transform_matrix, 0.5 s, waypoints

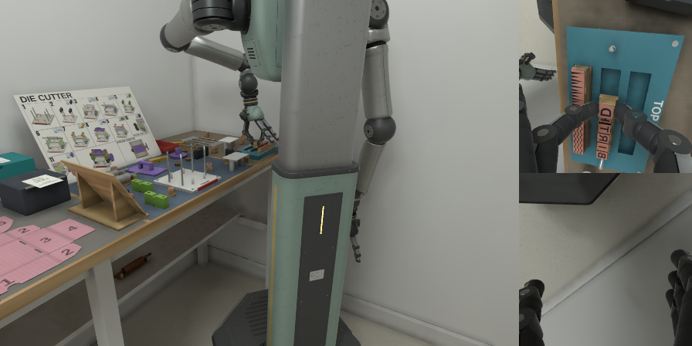R 151 -334 433, 1 -5 -100, 99 11 0, 126, tips 0 -75 145, 23 74 147, 0 74 147, -23 74 147. L 388 6 876, -13 -12 -98, 73 66 -17, 13, tips 0 17 145, 23 -90 140, 0 -14 146, -23 -90 139. Base. Camera -863 419 1207, 89 -31 -34, -32 -95 2
right matrix: -0.106 0.994 0.006 0.151 0.993 0.106 -0.051 -0.334 -0.051 0.000 -0.999 0.433; gripper: 0.126; thumb: 0.000 -0.075 0.145; index: 0.023 0.074 0.147; middle: 0.000 0.074 0.147; ring: -0.023 0.074 0.147
left matrix: -0.671 0.730 -0.128 0.388 0.741 0.661 -0.116 0.006 0.000 -0.173 -0.985 0.876; gripper: 0.013; thumb: 0.000 0.017 0.145; index: 0.023 -0.090 0.140; middle: 0.000 -0.014 0.146; ring: -0.023 -0.090 0.139
base: 0.000 0.000 0.000

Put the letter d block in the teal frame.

right matrix: -0.106 0.994 0.005 0.151 0.993 0.106 -0.051 -0.334 -0.051 0.000 -0.999 0.433
left matrix: -0.677 0.724 -0.128 0.388 0.736 0.667 -0.117 0.004 0.001 -0.174 -0.985 0.870; gripper: 0.000; thumb: 0.000 0.013 0.143; index: 0.023 -0.094 0.137; middle: 0.000 -0.007 0.144; ring: -0.023 -0.094 0.136
